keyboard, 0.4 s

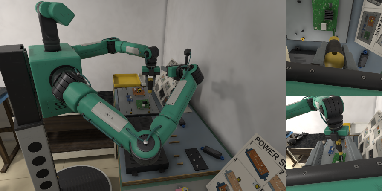R 135 303 941, -41 14 90, 91 0 41, 49. L 57 481 1120, 1 100 1, 100 -1 7, 33. Base. Camera 684, 1 45 89, 100 -3 0

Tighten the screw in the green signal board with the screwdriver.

L> d1 f7 e17 x33
